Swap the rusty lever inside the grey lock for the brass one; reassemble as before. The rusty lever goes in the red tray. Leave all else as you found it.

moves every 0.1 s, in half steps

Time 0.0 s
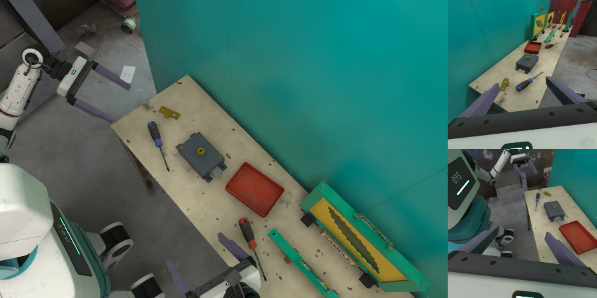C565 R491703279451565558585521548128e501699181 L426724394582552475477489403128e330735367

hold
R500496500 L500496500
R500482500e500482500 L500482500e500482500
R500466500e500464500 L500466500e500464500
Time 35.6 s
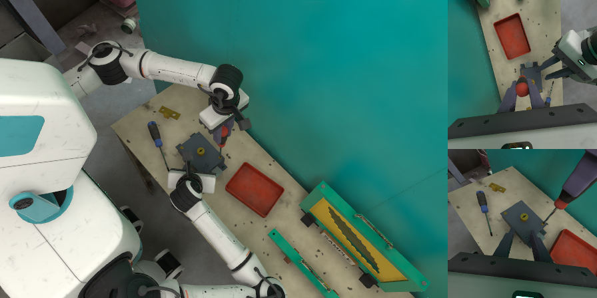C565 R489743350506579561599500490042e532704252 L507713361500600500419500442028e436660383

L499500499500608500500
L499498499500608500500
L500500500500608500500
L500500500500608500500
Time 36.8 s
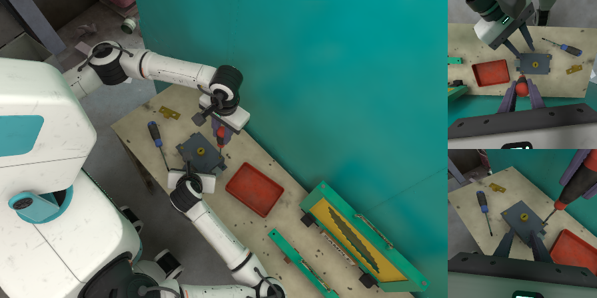C565 R489743350506579561599500490042e532704252 L507713360500600500415500553028e436660383

L500504500500390500500
L500504500500388500500
L501504501500388500500
L501504501500388500500
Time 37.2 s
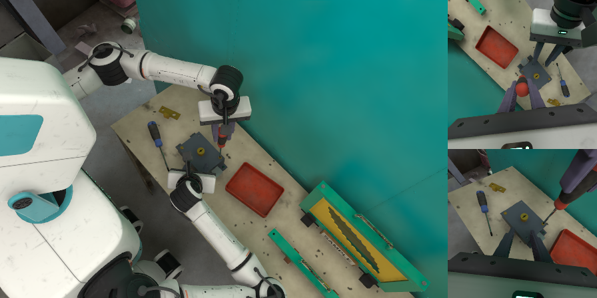C565 R489743350506579561599500490042e532704252 L507713360500600500404500474028e437660382

L499504501500388500500
L499504501500388500500
L499504501500388500500
L500504500500388500500
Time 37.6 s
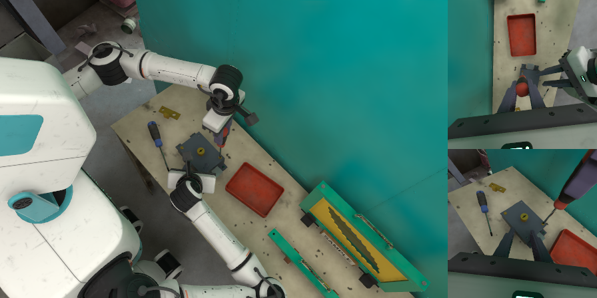C565 R489743350506579561599500490042e532704252 L507713361500600500455500411028e436660383

L500504500500388500500
L500504500500388500500
L500504500500388500500e500510500
L500504500500388500500
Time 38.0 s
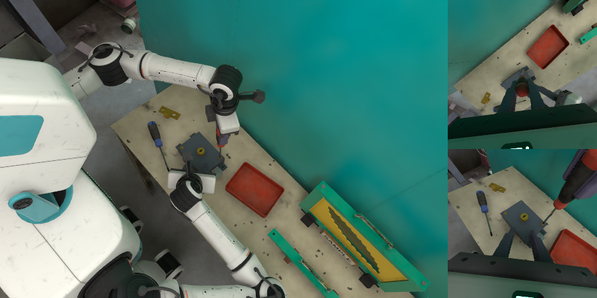C565 R489744350506579561599500490042e532704252 L506713361500600500535500406028e436661383

L500504500500388500500
L500504500500388500500
L500504500500390500500
L500504500500390500500
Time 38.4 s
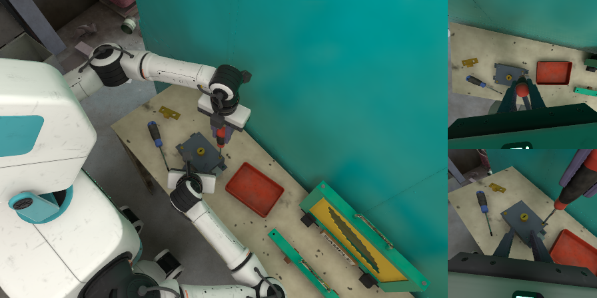C565 R489743350506579561599500490042e532704252 L506713361500600500588500453028e436661383

L500504500500388500500
L500504500500388500500e499496501
L500504500500388500500
L500504500500388500500
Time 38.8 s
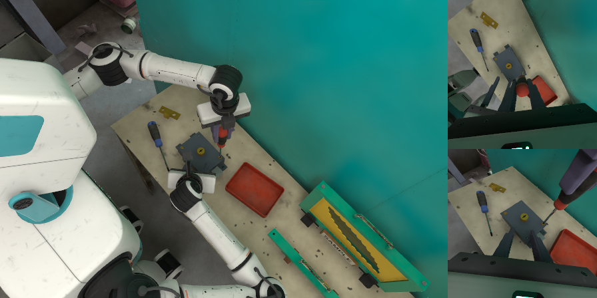C565 R489743350506579561599500490042e532704252 L506713360500600500590500543028e436661383

L500504500500396500500
L500504500500434500500
hold
L500504500500494500500
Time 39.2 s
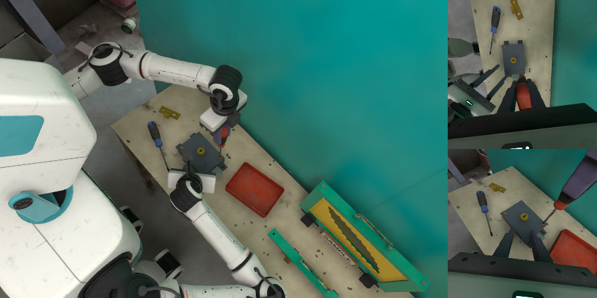C565 R489743350506579561599500490042e532704252 L506713360500600500567500574028e436661383

hold
hold
L501500501500508500500
L501496501500522500500
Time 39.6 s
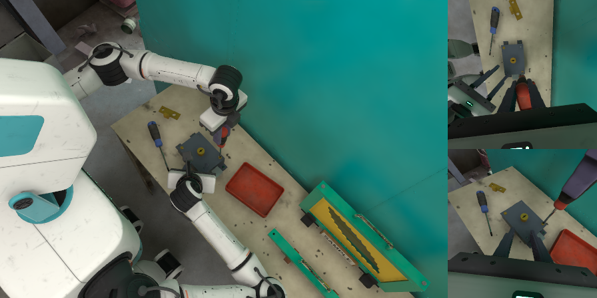C565 R489743350506579561599500490042e532704252 L506713360500600500570500571028e436661383

L500496500500556500500
L500496500500588500500
L500498500500604500500
L500498500500608500500
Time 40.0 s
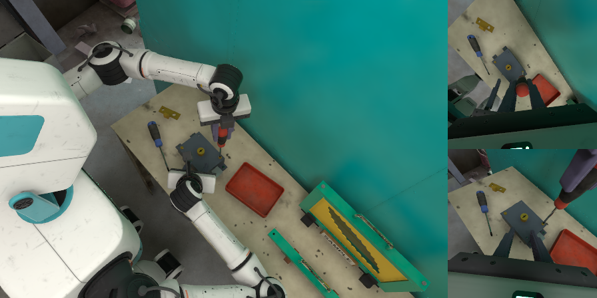C565 R489743350506579561599500490042e532704252 L506713361500600500597500523028e436660383

L500500500500608500500
L501500501500608500500
L501500501500608500500
L500500500500608500500
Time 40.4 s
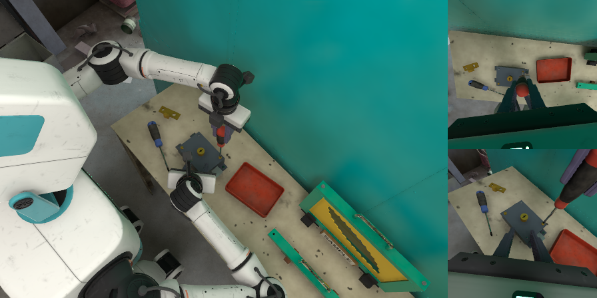C565 R489743350506579561599500490042e532704252 L507713361500600500578500437028e436660383

L500500500500608500500
L500500500500608500500
L500500500500608500500
L500500500500608500500
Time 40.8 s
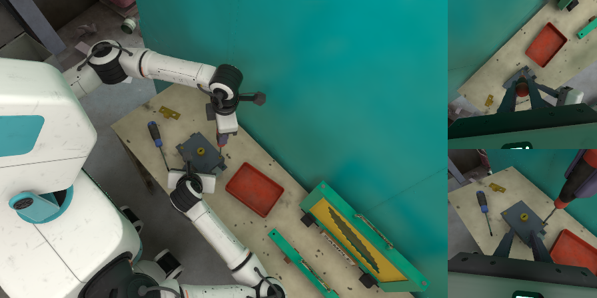C565 R489743350506579561599500490042e532704252 L507713361500600500507500400028e436659383

L500500500500608500500
L500500500500608500500
L500498500500608500500
L500498500500608500500
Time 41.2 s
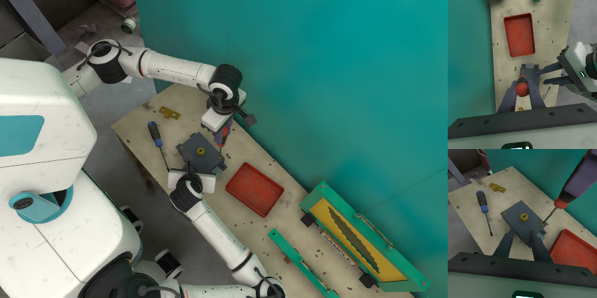C565 R489743350506579561599500490042e532704252 L507713361500600500432500427028e436659383

L501500499500608500500
L501500499500608500500
L499500499500608500500
L499500499501608501500
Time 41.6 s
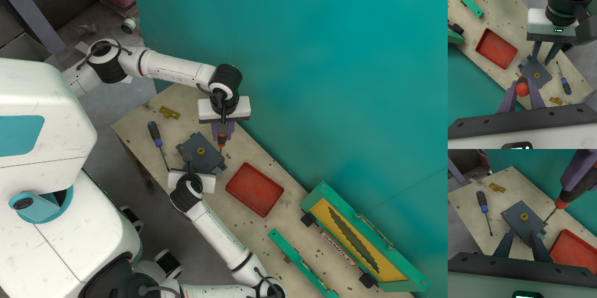C565 R489743350506579561599500490042e532704252 L507713360501600500400501499028e436659383

L500500500501608501500
L500500500500608500500
L500500500500608500500
L500500500500602500500
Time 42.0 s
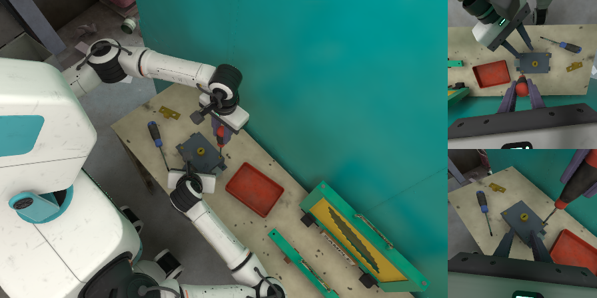C565 R489743350506579561599500490042e532704252 L507713360500600500431500572028e436658383

L500504500501564501500
L500508500500514500500
L500506500500458500500
L500504500500414500500
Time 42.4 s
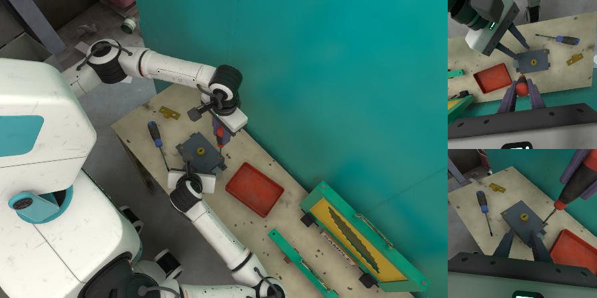C565 R489743350506579561599500490042e532704252 L507713360500600500428500569028e436659383

L500504500500392500500
L500504500500388500500
L501504501500388500500e500510500
L501504501500388500500
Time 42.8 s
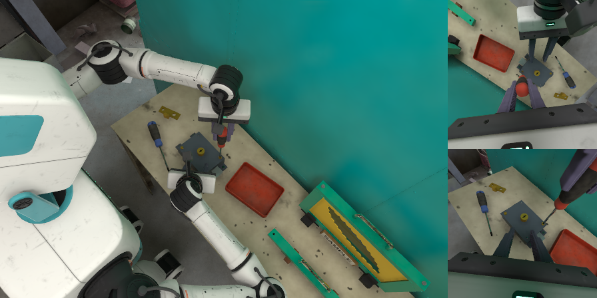C565 R489743350506579561599500490042e532704252 L507713360500600500400500494028e436659383

L500504500500388500500
L499504501500388500500
L499504501500388500500
L499504501500388500500
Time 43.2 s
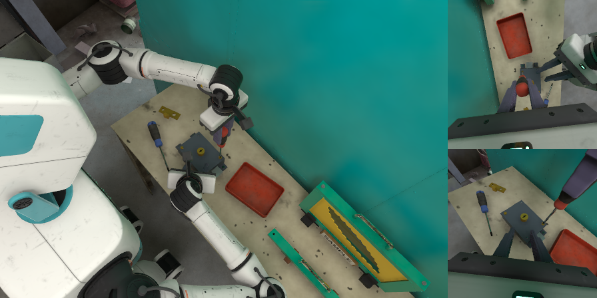C565 R489743350506579561599500490042e532704252 L507713360500600500437500422028e436659383

L500504500500388500500
L500504500500388500500
L500504500500388500500
L499504501500390500500
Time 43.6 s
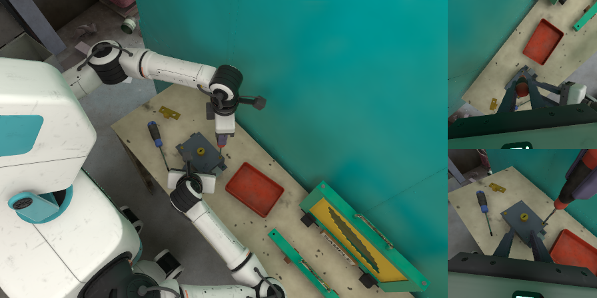C565 R489743350506579561599500490042e532704252 L507713360500600500515500401028e436659383

L499504501500390500500
L499504501500388500500
L500504500500388500500
L500504500500388500500
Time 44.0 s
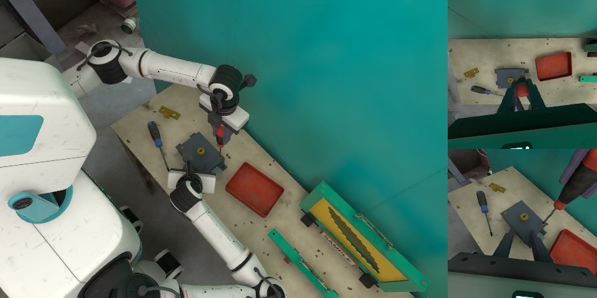C565 R489743350506579561599500490042e532704252 L506713361500600500583500444028e436659383

L500502500500388500500
L500502500500388500500
L500502500500388500500e500510500
L500502500500390500500
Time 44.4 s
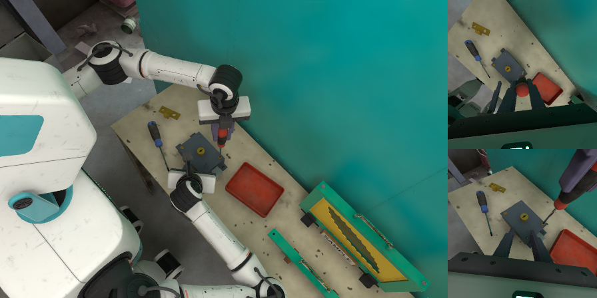C565 R489743350506579561599500490042e532704252 L506713361500600500599500514028e436660383

L500502500500390500500
L500502500500398500500
L500502500500436500500
hold
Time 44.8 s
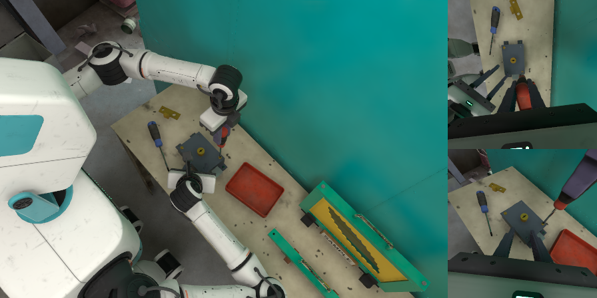C565 R489743350506579561599500490042e532704252 L506713360500600500567500574028e436660383

L500502500500496500500
hold
hold
L500498500500510500500
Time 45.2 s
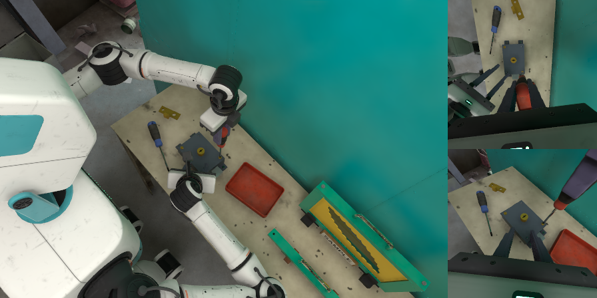C565 R489743350506579561599500490042e532704252 L506713360500600500567500574028e436660383

L500496500500516500500
L500492500500516500500
L499488501500516500500
L490482504500522500500
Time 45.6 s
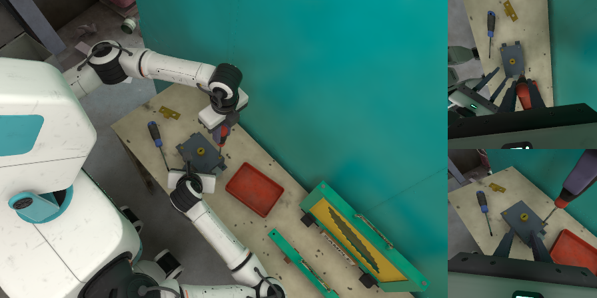C565 R489743350506579561599500490042e532704252 L506712361500600500576500565028e436660383

L476476506500530500500e478482520
L453476513500534500500e458472537
L431480519500536500500e441470551
L420490521499536501500e431478554
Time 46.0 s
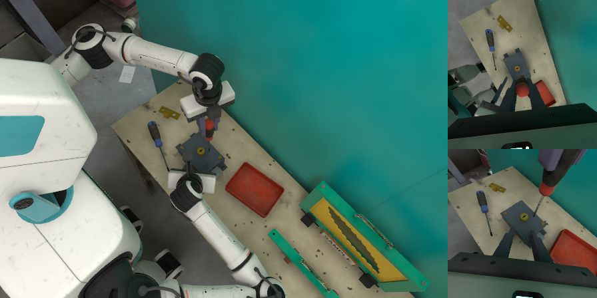C565 R489743350506579561599500490042e532704252 L494707364501600501590499543028e428654390

L415498522500536503500e429490550
L415504522500534503500
L421508520499532501500
L443508514499524501500
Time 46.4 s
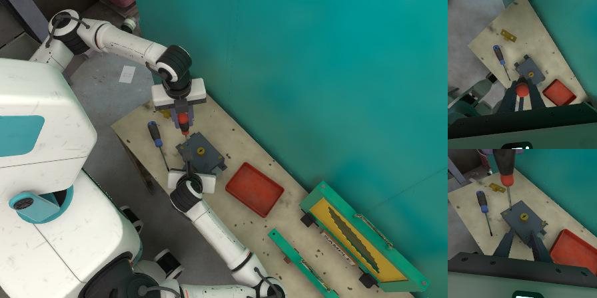C565 R489743350506579561599500490042e532704252 L477708368501600500598499520028e412654401

L464508508500522503500
L484506503500552503500
L494504503500586500500
L500502503500600500500
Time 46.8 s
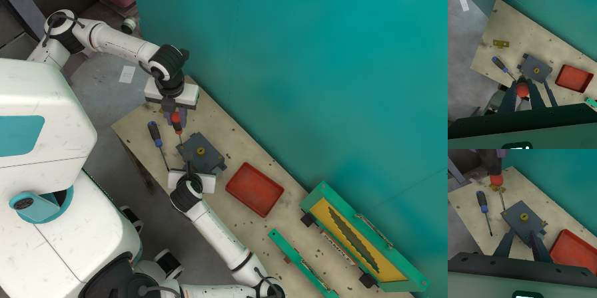C565 R489743350506579561599500490042e532704252 L474709369500600500596500473028e408656403

L501502501500604500500e497490500
L501502499500606500500
L500500500501606499500
L501502499500604500500
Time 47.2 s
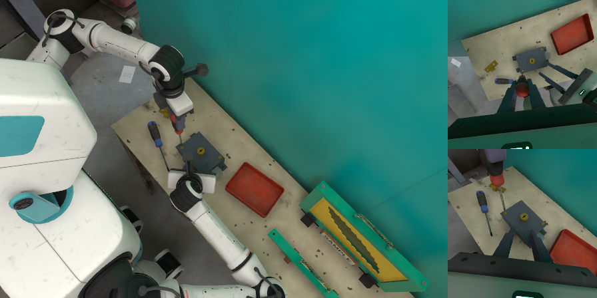C565 R489743350506579561599500490042e532704252 L474709369500600500548500412028e408656403

L500502500500604500500
L500502500500606500500e499504501
L500502500500606500500
L500502500500604500500
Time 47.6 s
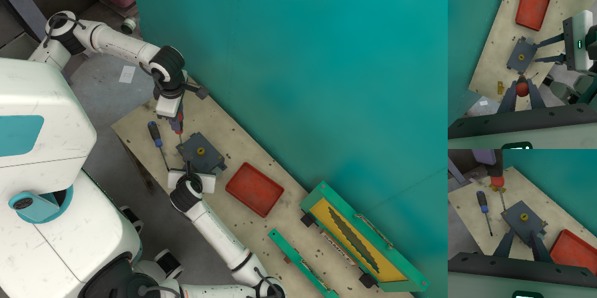C565 R489743350506579561599500490042e532704252 L474710369500600500471500404028e409657403

L501504499500604500500e501494499
L500502500500606500500e499484499
L500500500500606500500
L500502500500604500500
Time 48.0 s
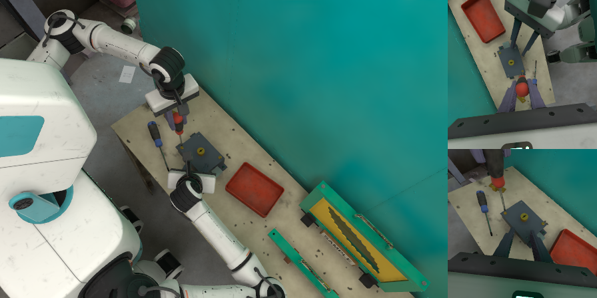C565 R489744350506579561599500490042e532704252 L474710369500600500416500445028e408656403

L500502500500604500500
L499504499500606500500
L500502500500606500500
L500502500501604501500
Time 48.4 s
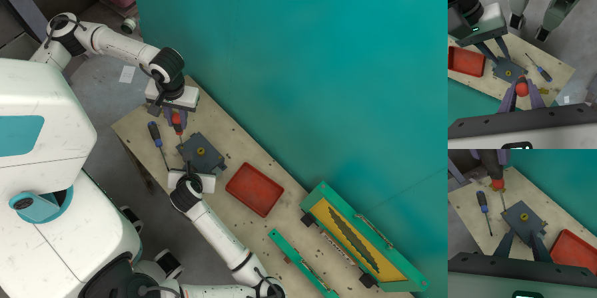C565 R489743350506579561599500490042e532704252 L474711369500600500405500531028e408659403

L500502500501604501500e500498500
L500502500500606500500
L500502500500606500500e497486500
L500504500500606500500
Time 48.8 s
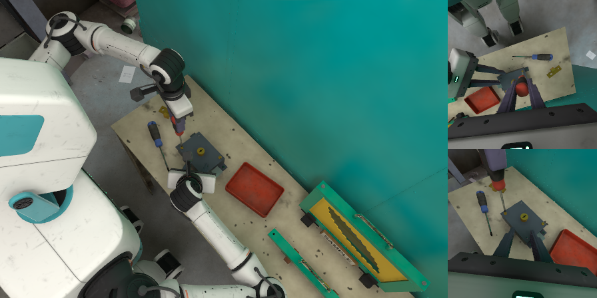C565 R489743350506579561599500490042e532704252 L474712369500600500447500585028e408658403

L500502500500598500500
L500506500500560500500e500500500
L500508500
L500510500500504500500
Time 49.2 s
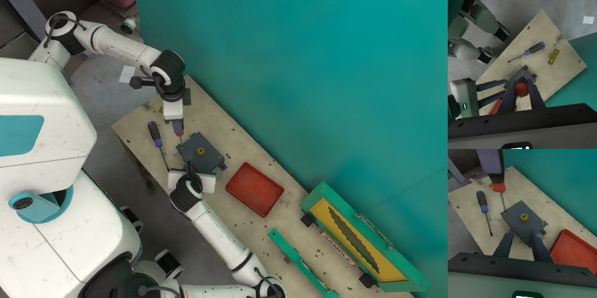C565 R489743350506579561599500490042e532704252 L474713369500600500490500600028e408658403

L500512500500494500500
L500508500500462500500
L500508500500426500500
L501508501500410500500
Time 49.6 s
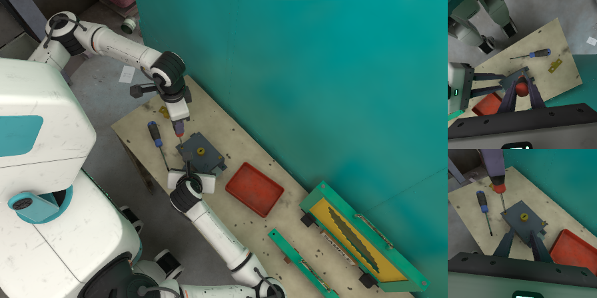C565 R489743350506579561599500490042e532704252 L474714369500600500456500590028e408658403

L501508501500406500500
L500506500500406500500
L500506500501406499500
L500506500501406499500
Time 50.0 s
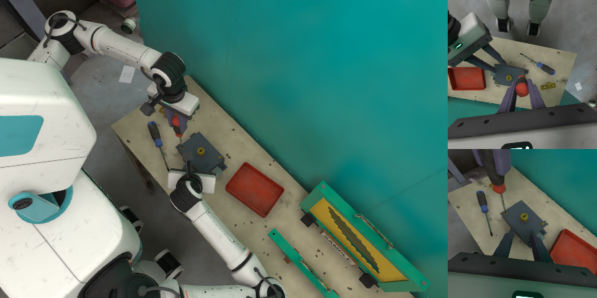C565 R489743350506579561599500490042e532704252 L474714369500600500409500540028e408657403

L501506501499406499500
L501506501499406499500e497492500
L501506501500412500500
L500506500500446500500
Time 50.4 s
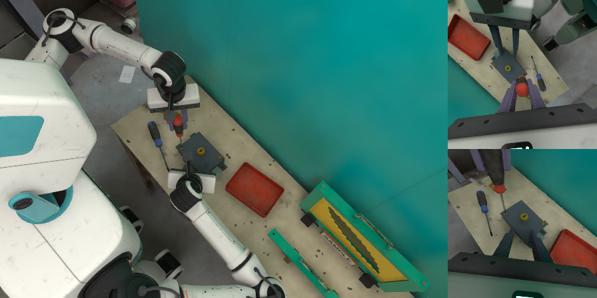C565 R489743350506579561599500490042e532704252 L474714369499600500403499478028e408655403

L500506500501480499500
hold
hold
L501506501500456500500
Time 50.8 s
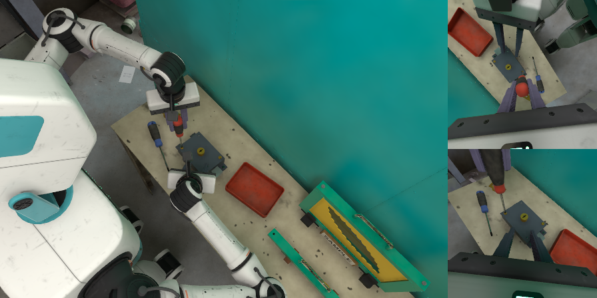C565 R489743350506579561599500490042e532704252 L474714369500600500405500470028e408655403

L501506501499412499500
L501504501499396499500
L500504500500394500500
L500504500501394499500e499488499
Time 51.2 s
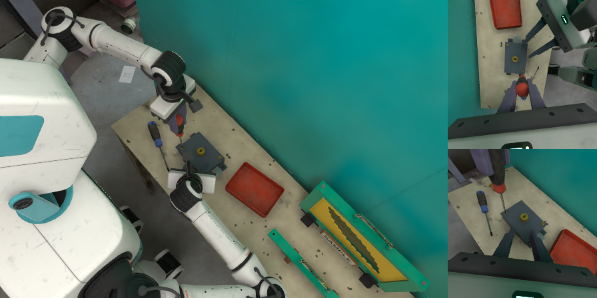C565 R489743350506579561599500490042e532704252 L474714369499600500452500412028e408654403

L500504500501394499500
L499504501500394500500
L501504501500394500500
L500504500500394500500
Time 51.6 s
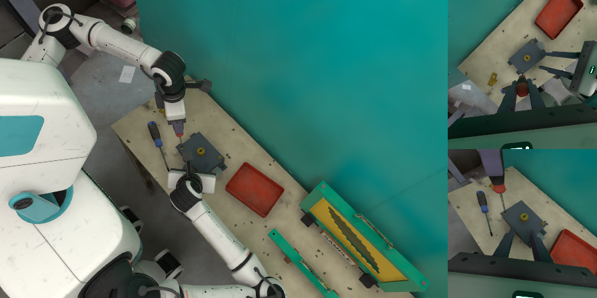C565 R489743350506579561599500490042e532704252 L474714369499600500528500404028e407652403

L500504500501394499500e494486500
L499504501501394499500
L500504500500394500500
L500504500500394500500
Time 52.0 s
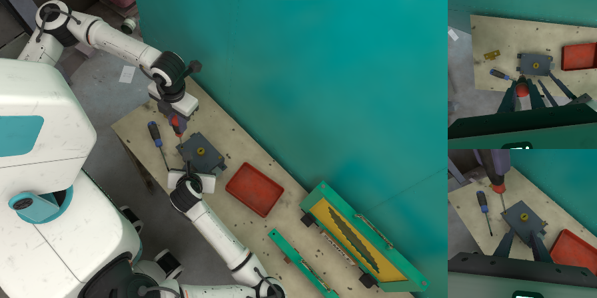C565 R489743350506579561599500490042e532704252 L474714369500600500588500452028e407649402

L500504500500394500500
L500504500500394500500
L500504500500394500500e493482498
L500504500500394500500
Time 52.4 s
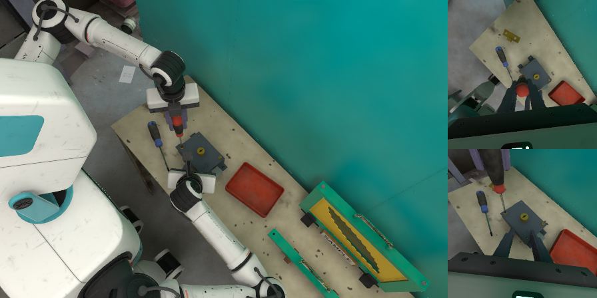C565 R489743350506579561599500490042e532704252 L474714369500600500596500529028e406646402

L500504500501400499500
L500504500500436500500
hold
hold
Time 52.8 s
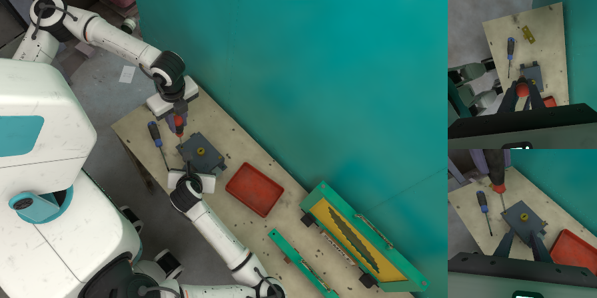C565 R489743350506579561599500490042e532704252 L474714369500600500578500562028e406644401

hold
L500500500501506499500
L500496500500520500500
L500494500500556500500
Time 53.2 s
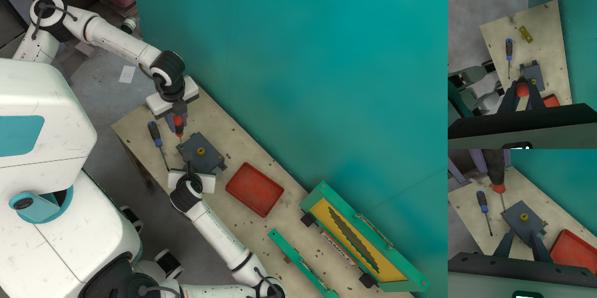C565 R489743350506579561599500490042e532704252 L474713369500600500586500552028e406644401

L500498500500590500500
L499500501500604500500
L500500500500608500500
L500498500500608500500
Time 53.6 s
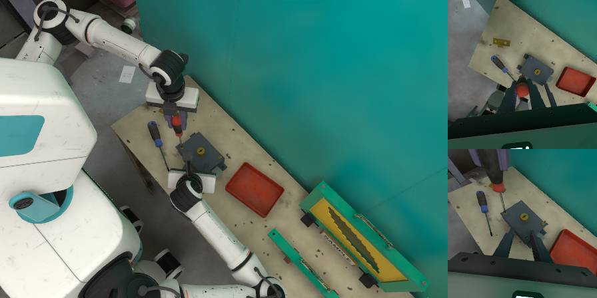C565 R489743350506579561599500490042e532704252 L474713369500600500597500476028e406647402

L500500500500608500500
L501500501500608500500
L500500500500608500500e501508501
L500500500500608500500
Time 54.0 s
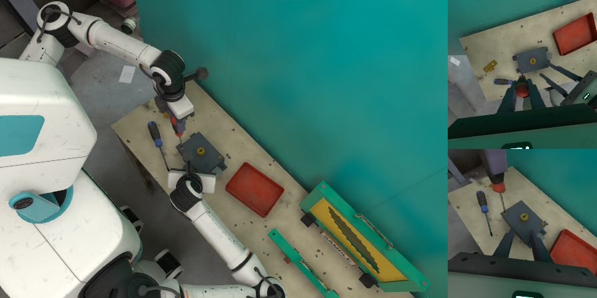C565 R489743350506579561599500490042e532704252 L474713369500600500549500413028e407650403

L500500500500608500500
L500500500500608500500
L500500500500608500500
L500500500500608500500
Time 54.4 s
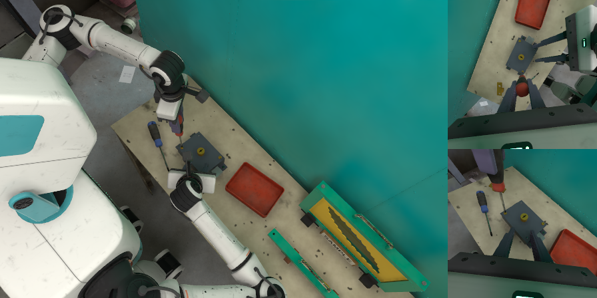C565 R489743350506579561599500490042e532704252 L474713369500600500470500405028e407653403

L500500500500608500500
L500500500500608500500e499504501
L501500499500608500500
L501500499500608500500
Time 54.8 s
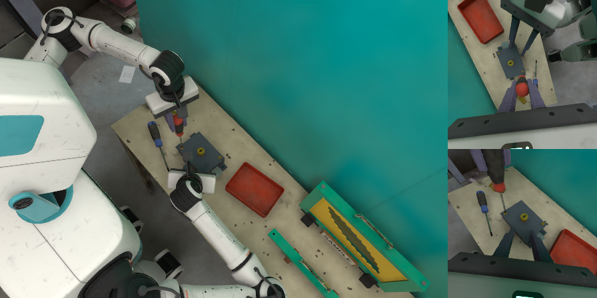C565 R489743350506579561599500490042e532704252 L474713369500600500410500456028e407655403

L500500500500608500500
L500500500501608501500
L500500500501608501500
L500498500500608500500
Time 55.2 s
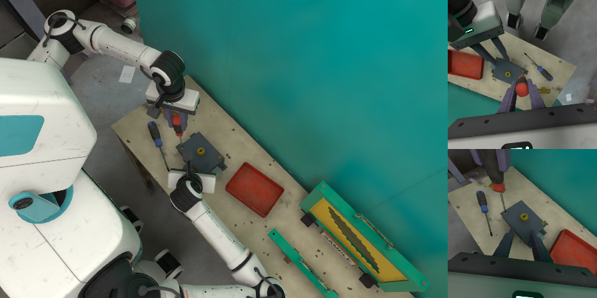C565 R489743350506579561599500490042e532704252 L474713369500600500407500536028e408657403

L500500500500608500500
L499500499500608500500
L499500499501602501500
L500504500501564501500
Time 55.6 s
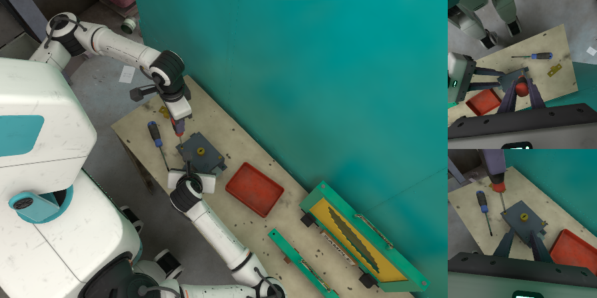C565 R489743350506579561599500490042e532704252 L474713369500600500451500587028e408659403

L500508500500514500500
L500506500500456500500e496494501
L501506501500412500500
L501504501500394500500
